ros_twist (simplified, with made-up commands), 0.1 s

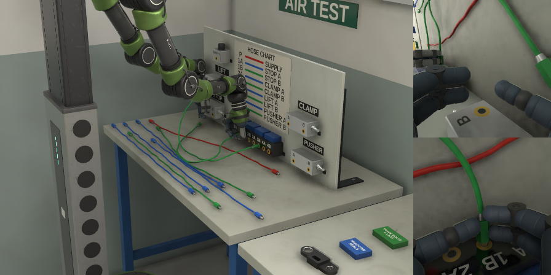R 552 21 885, 3 40 -91, -11 91 40, 4, tips 0 -10 128, 12 10 131, -12 13 131. L 546 257 910, -16 -81 -57, 12 56 -82, 24, tips 0 21 129, 12 -20 131, -12 -20 131. Base. Camera -659 -2024 1776, 44 83 -35, 88 -47 -1

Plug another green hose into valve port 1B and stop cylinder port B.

right_twist: {linear: {x: 0.004, y: 0.007, z: -0.003}, angular: {x: 0.04, y: 0.08, z: -0.09}}
right_gripper: {position: 0.000}
right_thumb: {thumb_x: 0.000, thumb_y: 0.002, thumb_z: -0.011}
right_index: {index_x: 0.000, index_y: 0.000, index_z: -0.010}
right_middle: {middle_x: 0.000, middle_y: 0.000, middle_z: 0.000}
left_twist: {linear: {x: 0.000, y: 0.000, z: 0.000}, angular: {x: 0.00, y: 0.00, z: 0.00}}
left_gripper: {position: 0.024}
left_thumb: {thumb_x: 0.000, thumb_y: 0.000, thumb_z: 0.000}
left_index: {index_x: 0.000, index_y: 0.000, index_z: 0.000}
left_middle: {middle_x: 0.000, middle_y: 0.000, middle_z: 0.000}
cmd_vel: {linear: {x: 0.000, y: 0.000}, angular: {z: 0.00}}
